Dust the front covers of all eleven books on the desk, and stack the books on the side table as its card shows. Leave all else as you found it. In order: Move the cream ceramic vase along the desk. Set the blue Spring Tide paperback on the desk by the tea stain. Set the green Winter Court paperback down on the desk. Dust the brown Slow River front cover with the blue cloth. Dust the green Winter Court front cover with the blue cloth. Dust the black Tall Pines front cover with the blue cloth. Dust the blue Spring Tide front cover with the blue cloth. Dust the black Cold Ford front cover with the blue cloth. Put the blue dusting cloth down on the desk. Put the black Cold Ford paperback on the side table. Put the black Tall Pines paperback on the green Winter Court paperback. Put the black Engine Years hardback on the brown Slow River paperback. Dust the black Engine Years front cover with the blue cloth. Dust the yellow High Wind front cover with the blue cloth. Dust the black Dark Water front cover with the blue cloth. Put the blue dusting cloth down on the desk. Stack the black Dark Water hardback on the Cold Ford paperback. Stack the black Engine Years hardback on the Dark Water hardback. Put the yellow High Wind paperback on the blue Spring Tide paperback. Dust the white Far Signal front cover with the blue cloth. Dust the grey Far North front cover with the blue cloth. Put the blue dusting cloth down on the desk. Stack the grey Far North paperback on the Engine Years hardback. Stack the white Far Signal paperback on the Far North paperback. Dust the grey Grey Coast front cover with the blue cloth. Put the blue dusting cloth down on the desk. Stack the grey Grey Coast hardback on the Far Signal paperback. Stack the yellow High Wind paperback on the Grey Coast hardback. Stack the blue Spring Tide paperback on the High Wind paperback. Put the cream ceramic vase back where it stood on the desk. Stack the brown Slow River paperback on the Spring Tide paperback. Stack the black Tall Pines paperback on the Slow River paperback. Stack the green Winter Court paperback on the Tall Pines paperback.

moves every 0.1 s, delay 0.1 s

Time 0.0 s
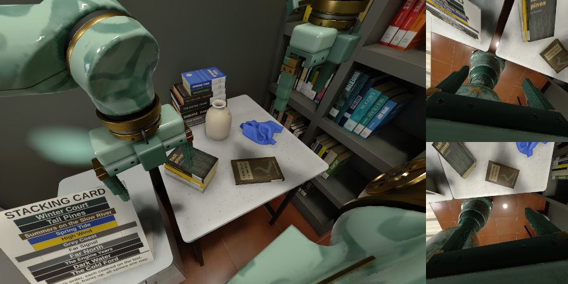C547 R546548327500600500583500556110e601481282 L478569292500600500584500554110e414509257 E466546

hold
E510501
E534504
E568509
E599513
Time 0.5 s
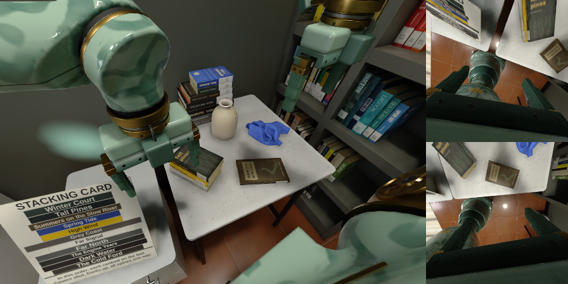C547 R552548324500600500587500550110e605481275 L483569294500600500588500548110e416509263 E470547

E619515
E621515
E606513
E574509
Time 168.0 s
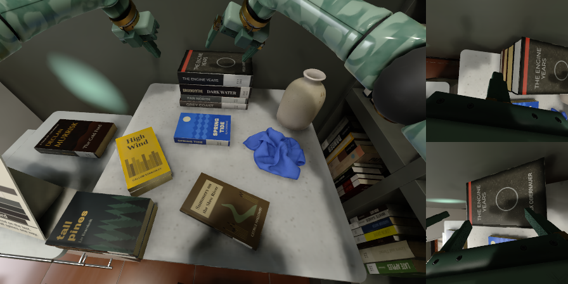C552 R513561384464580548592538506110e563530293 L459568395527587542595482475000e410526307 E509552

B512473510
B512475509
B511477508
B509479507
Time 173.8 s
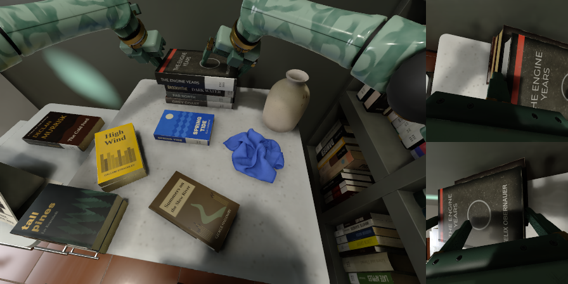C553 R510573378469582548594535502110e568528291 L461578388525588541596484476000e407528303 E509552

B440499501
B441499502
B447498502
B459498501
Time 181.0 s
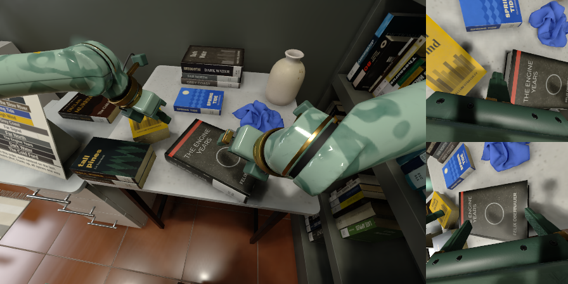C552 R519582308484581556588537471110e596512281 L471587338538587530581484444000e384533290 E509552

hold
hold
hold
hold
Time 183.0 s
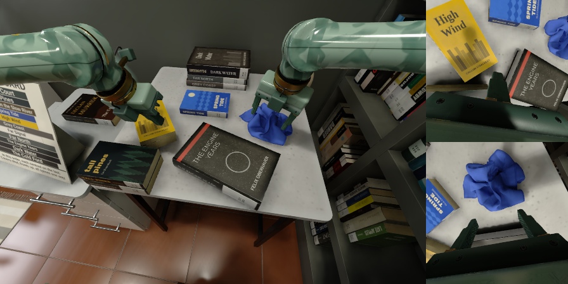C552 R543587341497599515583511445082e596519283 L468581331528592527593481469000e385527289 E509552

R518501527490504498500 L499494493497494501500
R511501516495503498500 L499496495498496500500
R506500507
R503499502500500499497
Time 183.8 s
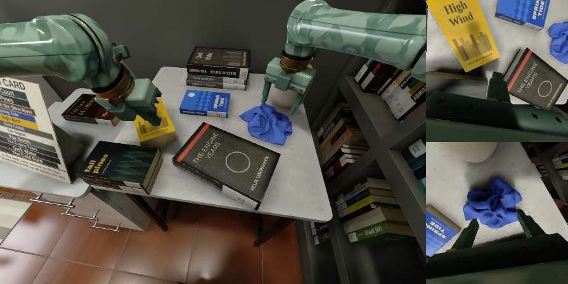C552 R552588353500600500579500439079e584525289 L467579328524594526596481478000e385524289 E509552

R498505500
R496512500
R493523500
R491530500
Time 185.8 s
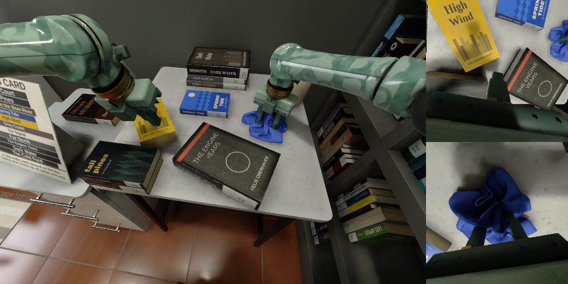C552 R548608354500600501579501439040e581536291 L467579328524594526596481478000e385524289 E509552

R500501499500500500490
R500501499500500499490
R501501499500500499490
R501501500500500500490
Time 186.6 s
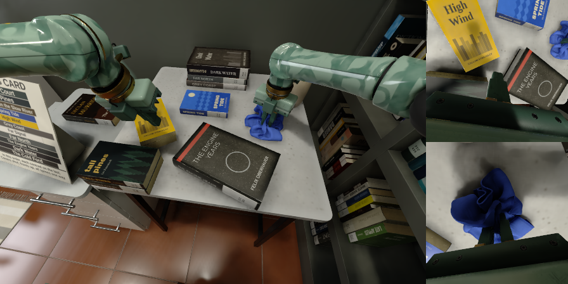C552 R548608354500600500579500439012e581536291 L467579328524594526596481478000e385524289 E509552

R500501499500500500494
R501501499500500500494
hold
hold
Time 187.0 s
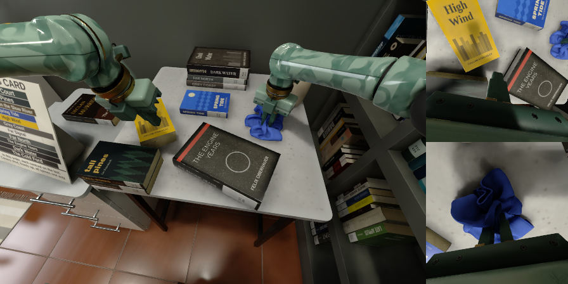C552 R548608354500600500579500439011e581536291 L467579328524594526596481478000e385524289 E509552

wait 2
R500496499
R500490499
R500479500
R500469500
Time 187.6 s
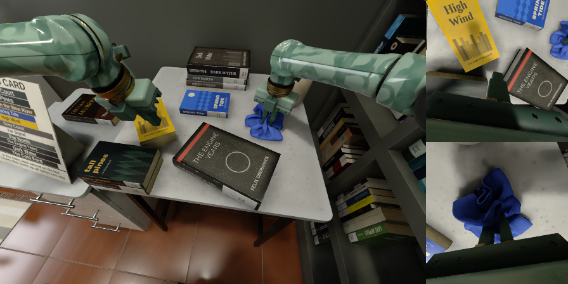C552 R548605353500600500579500439011e581535291 L467579328524594525596481478000e385524289 E509552

R500464499
R500465499
R500473499
R500483499
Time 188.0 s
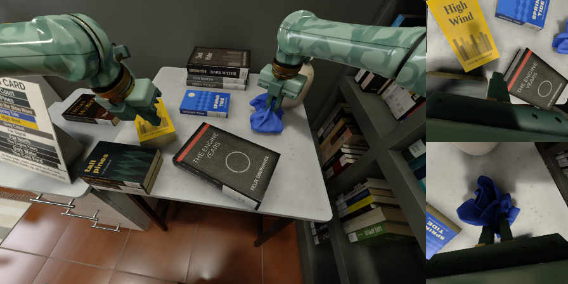C552 R548591354500600501579500439011e582528290 L467579328524594526596481478000e385524289 E509552

R500492499
hold
R500499500500501500500
hold
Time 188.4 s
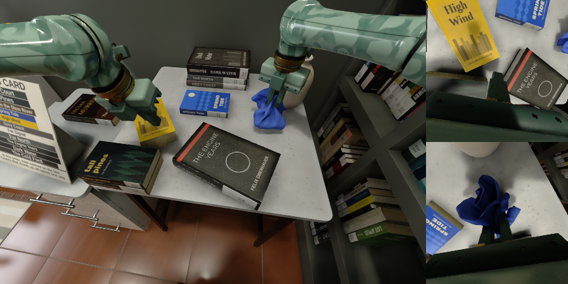C552 R548588353500600500579500439011e582526290 L467579328524594526596481478000e385524289 E509552

hold
hold
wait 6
R494498496500498500500e498495500 L496500500
R485496493500496500500 L492500500
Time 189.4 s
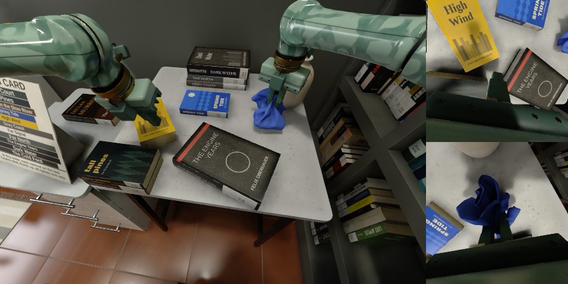C552 R547588353500600500579500439011e582525290 L467579328524594526596481478000e385524289 E509552

R472493488500493499500 L486499501
R462491484500490500500 L481499502
R456490481499488500500 L477499503
R453490480499487500500 L476500502
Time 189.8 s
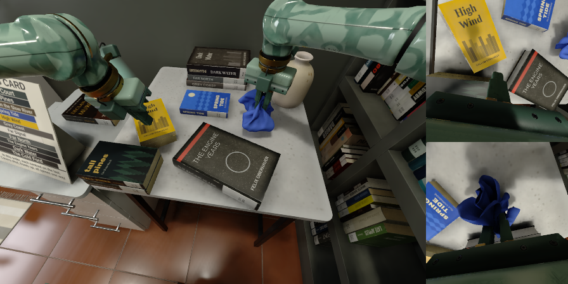C552 R535585348500600500586500448011e579523290 L461579329524594526596481478000e382526286 E509552

R452490480500487500500 L476500503
R452489480500487500500 L476499503
R453489480500487500500 L476499503
R453490480500487500500 L476500502
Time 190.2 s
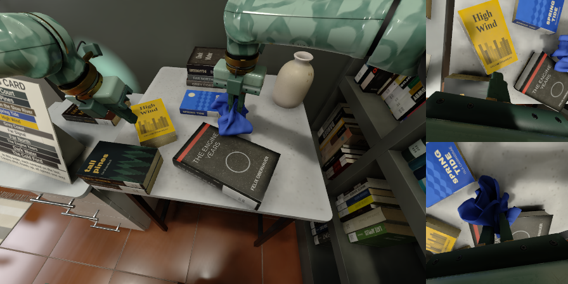C552 R515581341500600500594500465011e569520291 L451579331524594526596481478000e376528279 E509552

R456491481500488500500 L478500502
R461494483500489500500 L481499502
R471505488500492501500 L486499502
R481517492500495501500 L490500501
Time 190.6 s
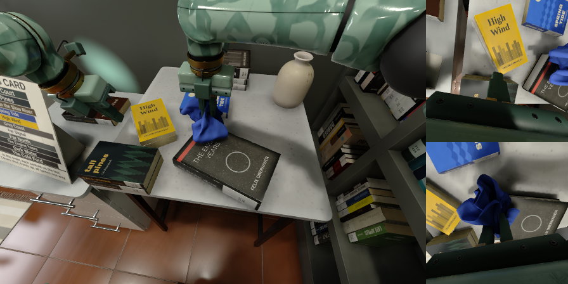C552 R498578334501600500598499481011e557518292 L442579332524594526596481478000e372530273 E509552

R492527496
R498530498500499500500e499514502 L499499500
R500525499
R500517500
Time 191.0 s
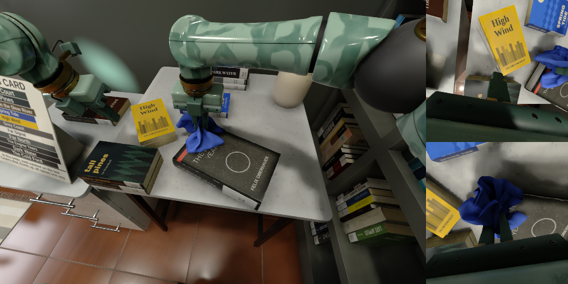C552 R494590332500600500599500484011e554524293 L440579332524594525596481478000e371531271 E509552

R500509500500499500500
hold
hold
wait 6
R511501493
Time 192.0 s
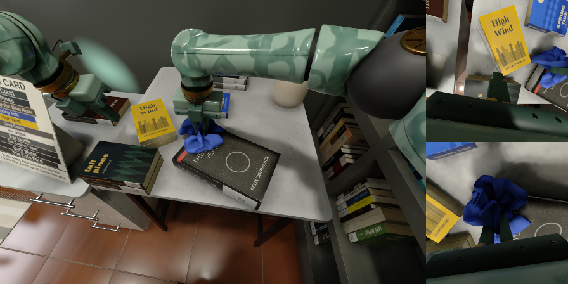C552 R494593332500600500599500484011e553526293 L440579332524594525596481478000e371531271 E509552

R531503482
R547502473
R552501469
R552501468498500500500
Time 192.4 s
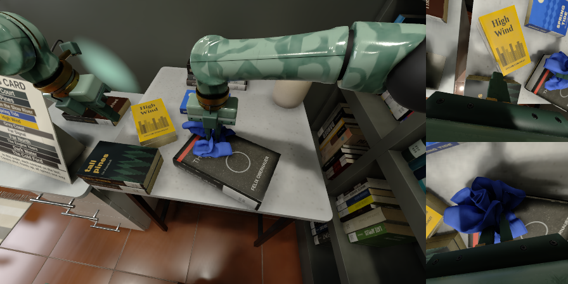C552 R505593326500600501599500484011e567523292 L440579332524594526596481478000e371531271 E509552

R552501468
R552501469
R552502469
R534502464
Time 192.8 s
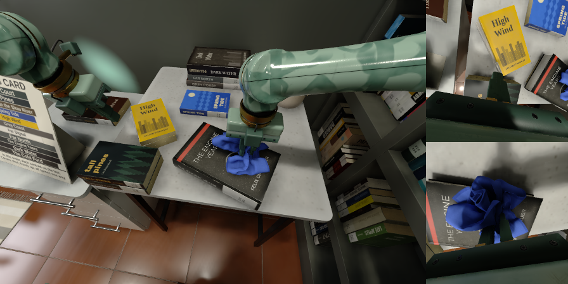C552 R526593314499600501599501484011e591520286 L440579332524594526596481478000e371531271 E509552

R503501456
R475501468
R458502497
R450502521
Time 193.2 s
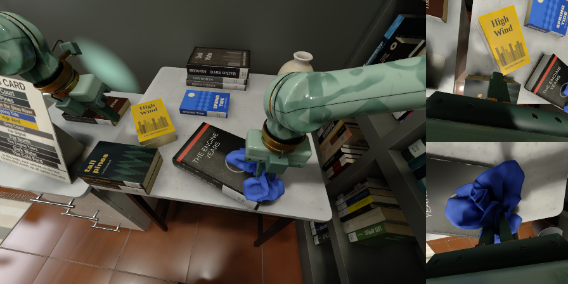C552 R530593299501600501599500484011e596517282 L440579332524594526596481478000e371531271 E509552

R447502529
R447501530
R447501530
R447502530
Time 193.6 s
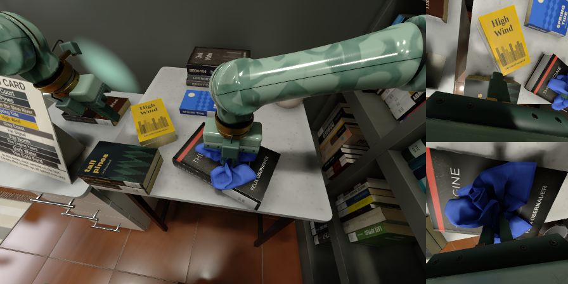C552 R509593309501600499599499484011e575518290 L440579332524594526596481478000e371531271 E509552

R447501531
R462501534502499501500
R490501541
R512501546
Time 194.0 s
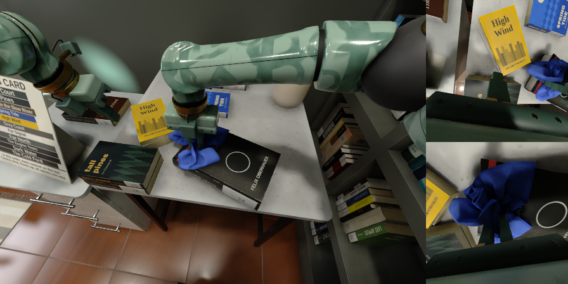C552 R490593322501600499599499484011e554524293 L440579332524594526596481478000e372531271 E509552

R520501549
R516501538
R508501519
hold
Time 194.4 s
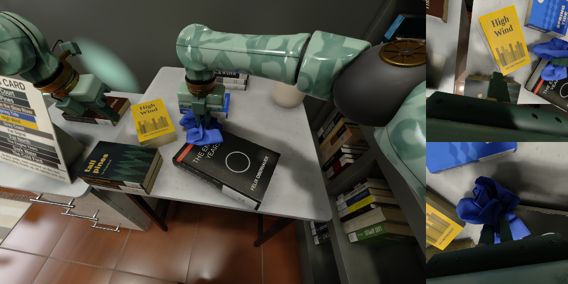C552 R496594340500600499599500484011e550530293 L440579332524594526596481478000e371531271 E509552

R500501501
hold
hold
R507501495
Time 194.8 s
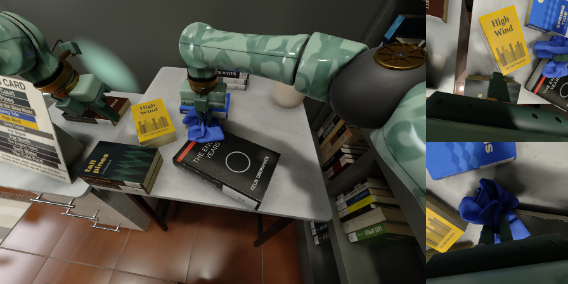C552 R497594342500600500599500484011e550530293 L440579332524594526596481478000e371531271 E509552

R524501485
R539502476
R546502473
R546501472
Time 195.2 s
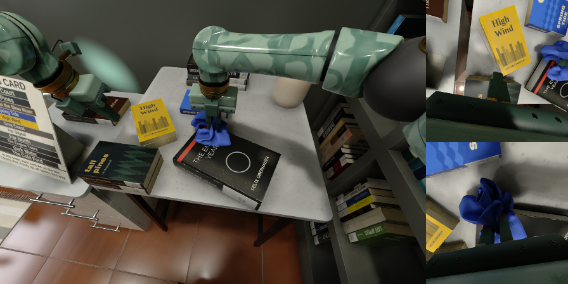C552 R505594337500600501599501484011e563527293 L440579332524594525596481478000e371531271 E509552

R546501472498500499500
R546502472
R546502473
R546502473
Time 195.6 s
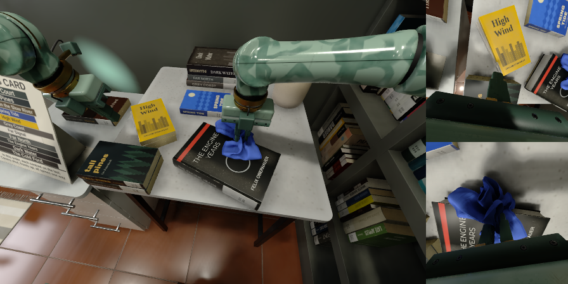C552 R524594326500600501599500484011e585523289 L440579332524594525596481478000e371531271 E509552

R545502473498500500500
R533502469
R506502463
R484502458
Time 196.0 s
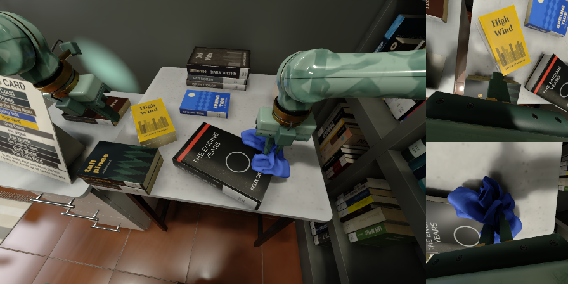C552 R541594314499600501599501484011e603522279 L440579332524594526596481478000e371531271 E509552

R476502455
R475502455
R475502455
R471502468
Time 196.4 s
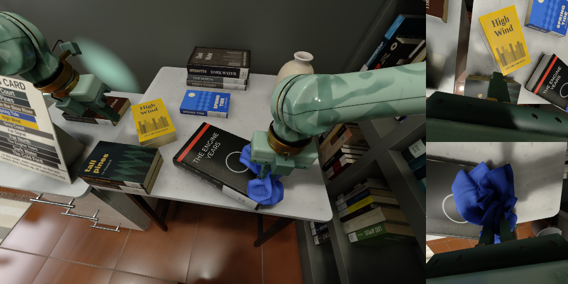C552 R533594297500600501599500484011e600518280 L440579332524594525596481478000e371531271 E509552

R464502494
R457502517
R454502526
R454502527
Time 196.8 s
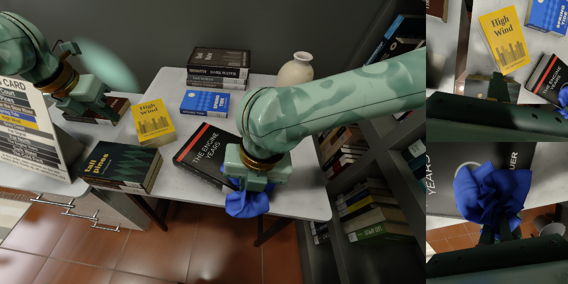C552 R518594293501600500599499484011e586516286 L440579332524594526596481478000e371531271 E509552

R453502526
R453501526
R453502527
R453502527
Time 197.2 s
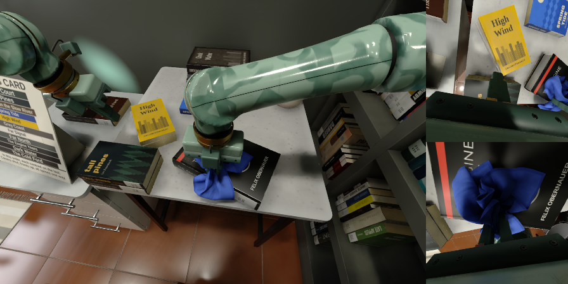C552 R500593304501600499599499484011e568518291 L440579332524594526596481478000e371531271 E509552

R453501527
R466501531
R495501540502499500500
R519501549
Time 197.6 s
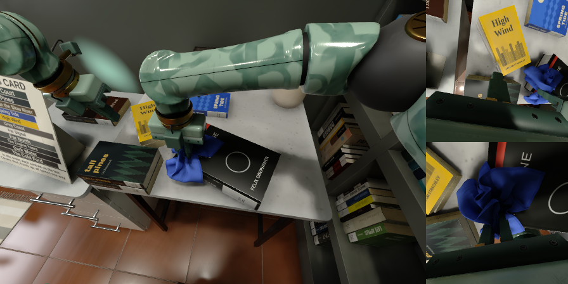C552 R483593315500600498599499484011e549523292 L440579332524594526596481478000e371531271 E509552

R529501553
R524501543
R513501523501500500500
hold
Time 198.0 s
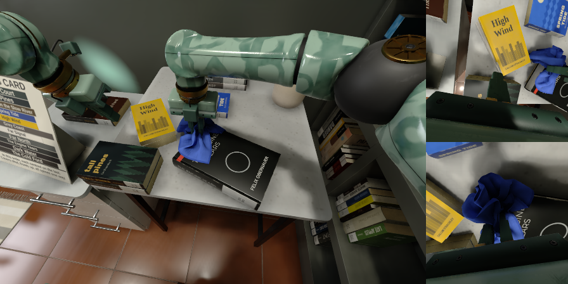C552 R492594335500600499599500484011e550529293 L440579332524594526596481478000e371531271 E509552

hold
hold
hold
hold
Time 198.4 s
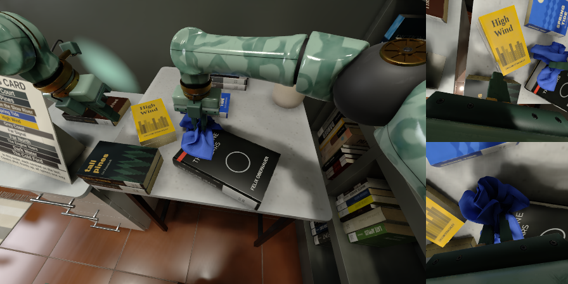C552 R493594336500600500599500484011e550529293 L440579332524594526596481478000e371531271 E509552

hold
hold
hold
hold
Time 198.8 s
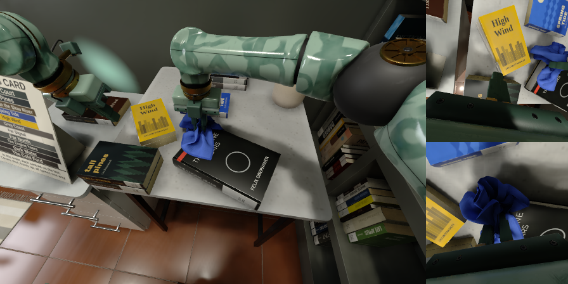C552 R493594336500600500599500484011e550529293 L440579332524594526596481478000e371531271 E509552

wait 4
R500494500
R500486500
R501474499500500500500 L501499499
R505465496500501500500 L502497499
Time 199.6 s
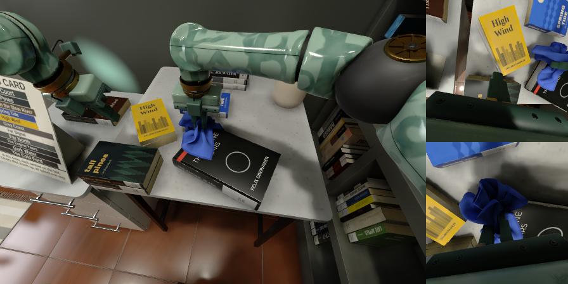C552 R493591336500600500599500484011e550527293 L440579332524594525596481478000e371531271 E509552

R516466490500504500500 L508491498
R528475484499506500500 L515485497
R537488478499508500500 L521480497
R542497474499509500500 L522478497e510484514
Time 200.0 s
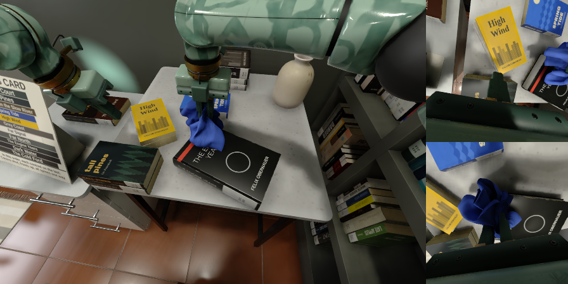C552 R499578333500600501598500479011e559518292 L443576332524594526596481478000e373529273 E509552

R542502473499510500500 L523477496
R540502475499509500500 L521478496500499499500
R530502481499507500500 L516484497
R519501488499505500500 L510490498
